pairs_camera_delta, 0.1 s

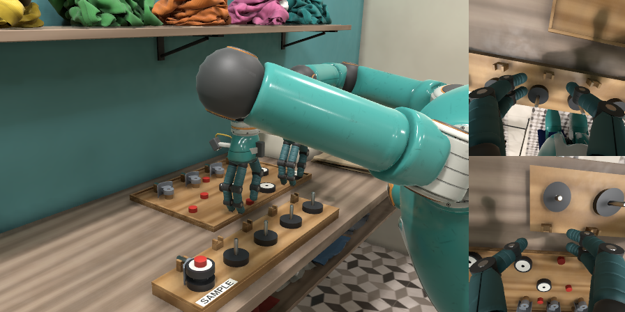R 150 47 1089, -2 96 28, -51 24 -83, 58, tips 0 -38 146, 12 37 147, -12 37 147. L 23 94 937, 0 96 27, 51 -24 83, 58, tips 0 38 145, 12 -37 147, -12 -37 147. Base. Camera 468, 1 -95 -30

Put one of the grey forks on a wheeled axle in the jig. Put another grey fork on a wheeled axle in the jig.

R: position x=-34 y=-11 z=+39 rotation rx=+0.3 ry=-5.6 rz=-2.2 grip=+1 thumb thumb_x=+0 thumb_y=+0 thumb_z=+0 index index_x=+0 index_y=+0 index_z=+0 middle middle_x=+0 middle_y=+0 middle_z=+0 | L: position x=-35 y=-11 z=+37 rotation rx=+0.4 ry=-6.3 rz=-1.7 grip=+1 thumb thumb_x=+0 thumb_y=+1 thumb_z=+0 index index_x=+0 index_y=+0 index_z=+0 middle middle_x=+0 middle_y=+0 middle_z=+0
